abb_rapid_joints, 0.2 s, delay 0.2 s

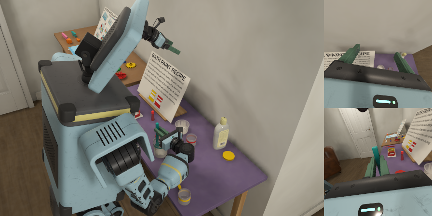R joints 23 -2 -26 84 92 -74 95, 350 112 168, -18 98 0, 98 18 0, 13. L joints 76 57 -35 115 58 -80 -148, 552 310 487, 80 -16 -58, -20 -98 0, 98. Torso joints 499. Base. Camera -166 -832 1127, 39 69 -61, 87 -49 0
T_ROB_R: MoveAbsJ [23.1,-2.0,-26.0,84.1,91.8,-74.5,95.0], vmax, fine, tool0;
T_ROB_R: g_MoveTo 12.5;
T_ROB_L: MoveAbsJ [76.4,56.7,-35.0,115.1,58.4,-80.4,-147.9], vmax, fine, tool0;
T_ROB_L: g_MoveTo 98.3;
Set_torso [499.4];
Set_base [0.0,0.0,0.0];

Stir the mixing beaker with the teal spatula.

T_ROB_R: MoveAbsJ [23.2,1.3,-23.5,85.2,94.4,-77.1,95.1], vmax, fine, tool0;
T_ROB_R: g_MoveTo 0.0;
T_ROB_L: MoveAbsJ [76.3,56.8,-34.9,115.1,58.5,-80.3,-148.0], vmax, fine, tool0;
Set_base [-0.1,0.1,0.0];
